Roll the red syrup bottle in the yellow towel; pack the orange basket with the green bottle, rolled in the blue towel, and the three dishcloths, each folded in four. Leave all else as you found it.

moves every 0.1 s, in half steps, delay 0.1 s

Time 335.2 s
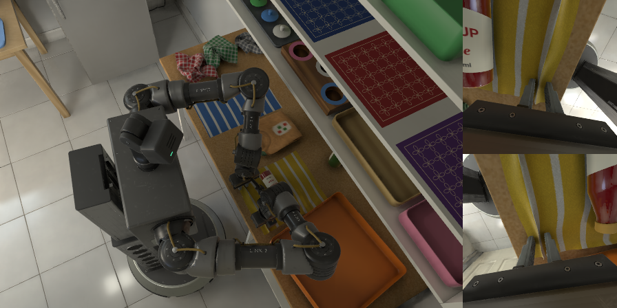C564 R536830337500600500588499547021e561735289 L516830374500600499412500453021e520725424

hold
L498506499
hold
R498506499500500500495 L498504499499500502495
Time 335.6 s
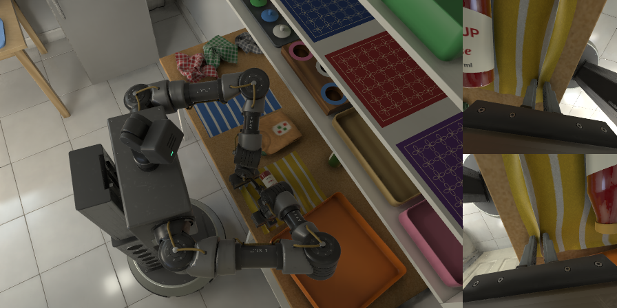C564 R536830337500600500588500547014e561735289 L516830374500600500412500453014e520725424

hold
R498504499500500500497 L499506502500500500497
hold
L499504502
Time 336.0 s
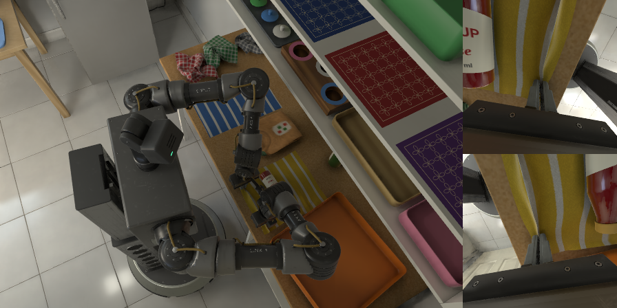C564 R536830337500600500589500546002e561735289 L516830374500600500412500453005e520725424

hold
R500506500
hold
L499506502
R498504499
hold
hold
L499504502
R500506500
hold
R500504500 L499506502
hold
hold
hold
L499504502
R500506500
hold
hold
R500504500 L499506502
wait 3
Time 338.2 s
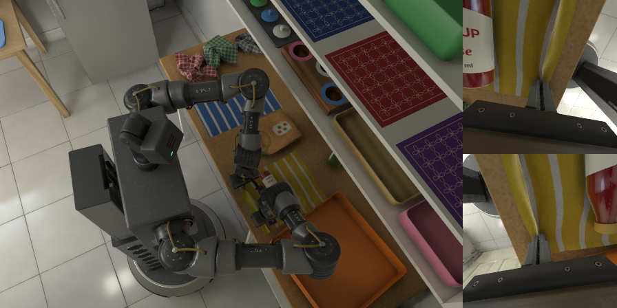C564 R536830337500600500589500546002e561735289 L516830374500600500412500453004e520725424

R500506500 L499504502
hold
hold
R500504500
L499506502
hold
hold
L499504502
R500506500
L499506502
hold
R500504500
hold
hold
R500506500
L499504502
hold
R500504500 L499506502
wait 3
R500506500 L499504502
hold
L499506502
R500504500
hold
hold
R500506500
L499504502
hold
R500504500 L499506502
hold
hold
R500500500 L502500501
R502494501 L503494502
R505484504 L506486505
R505476506 L508478503
R507470508500498503500 L509472504
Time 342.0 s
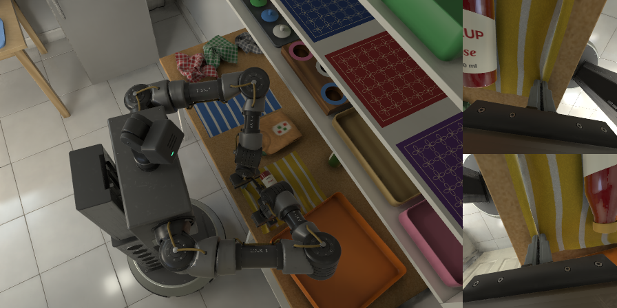C564 R537828338500600500589500547002e561733289 L517828375500600500412500453003e520723425

R508468506 L514468505
R512468507 L515466506
R512468507 L514466505
R514468508 L513468510
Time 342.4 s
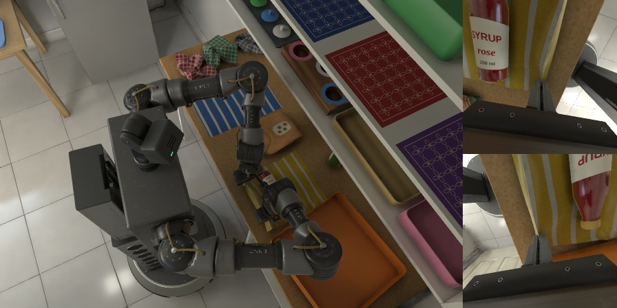C564 R538823339499600500588501547002e561729288 L519823375500600500412500453003e519719426

R516468509 L516468509
R518470509e492462504 L517470510
R522472511e489452512 L520474510
R523474512e490458510 L523476512
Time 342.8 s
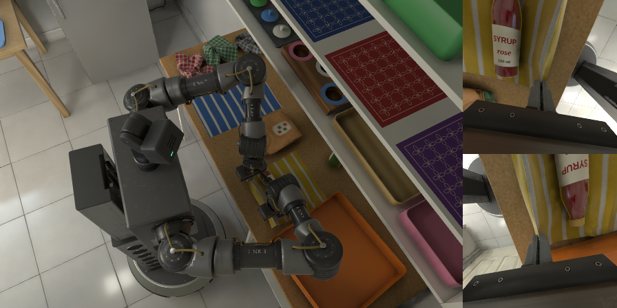C564 R542816341499600500588501547002e559720288 L523816377500600500412500453003e517713430

R525478514 L526476515
R526482515 L526480515
R529484514 L529484514
R531486516 L531488516e494488508
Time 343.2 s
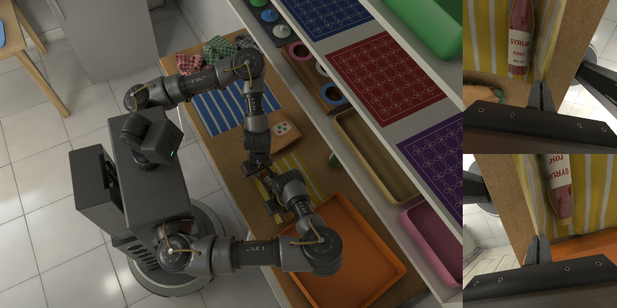C564 R546812343499600500588501547002e558717289 L527812380500600500412500453003e516711432

R530492517 L532492517e495492506
R531496518 L531496518e497496508
R532498517 L532500517e500502507
R532504517 L532504517e501504506
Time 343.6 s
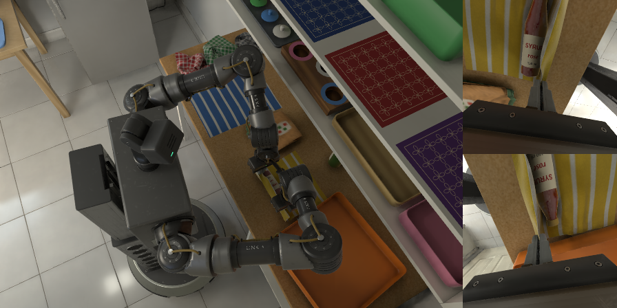C564 R554810347499600500588501547002e558716291 L534810384500600500412500453003e515709434

R531508518 L531508516
R530514517 L529514514
R528518516500500497500 L529518514
R523524512 L525522514
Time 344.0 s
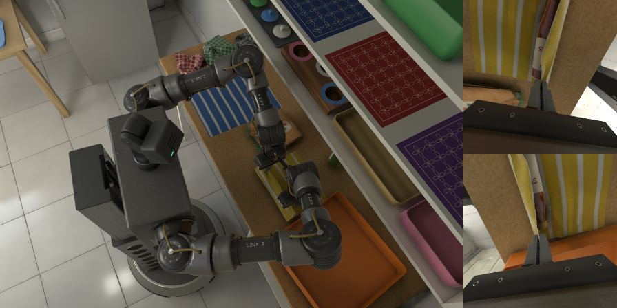C564 R560811350499600500588501547002e559718295 L540812387500600500412500453003e515712434

R520526510 L520526513
R515526506 L514528508
R512524507 L511526506500500500500
R509518504 L509518504
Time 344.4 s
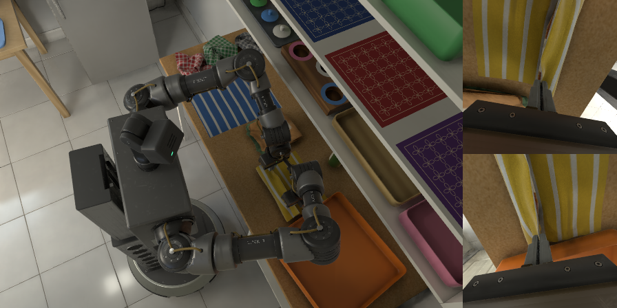C564 R564817352500600500588500547002e559722297 L544817389500600500412500453003e517716434

R509512504 L509510504
R506504505
L502502501
hold
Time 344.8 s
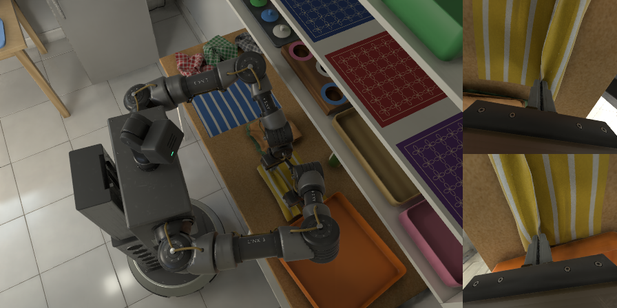C564 R565819353500600500588500547002e560723298 L546819390500600500412500453003e517717434

hold
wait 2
R503502502 L503504502
R508504503500502500500 L508506503
R509506504 L509508504
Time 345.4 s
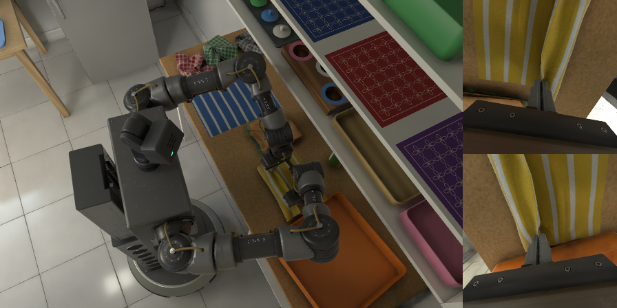C564 R565819353500600500588500547002e560723299 L546819390500600500412500453003e517717434

R509506504500500500520 L509508504500500500519
R509506504 L509508504
R509502504500500500522 L509506504500500500522
R511500506 L509504504
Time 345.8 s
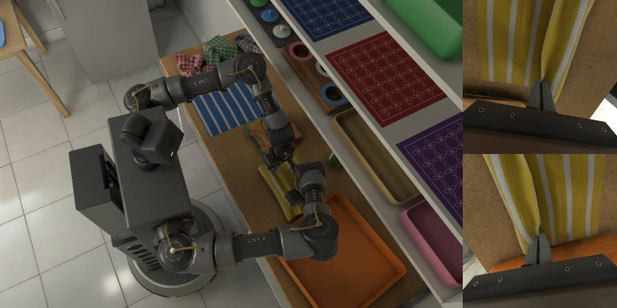C564 R568820354500600500588500547015e560725300 L549819391500600500412500453015e517718434

R511496506 L506502505
R508494506 L506500505
R505490504 L505494504
R502482501 L503482502
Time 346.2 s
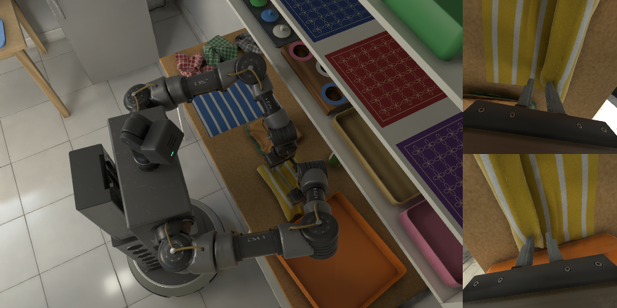C564 R570819355500600500588500547024e560724301 L550819392500600500412500453025e517718434

R500474500 L500472500
R494464495e494470491 L494464495e491468498
R486458492e494466485 L486458492
R477458488e493466480 L477458488
